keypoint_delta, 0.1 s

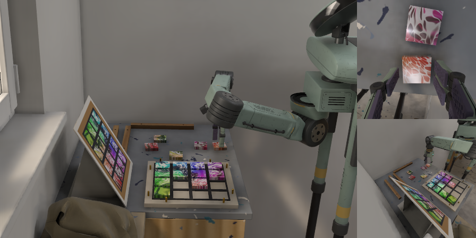R 186 810 1818, 0 100 0, -12 0 99, 58. Base. Camera 847, 1 37 93, 100 -3 0

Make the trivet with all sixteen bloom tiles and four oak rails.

R500511500 B500500500
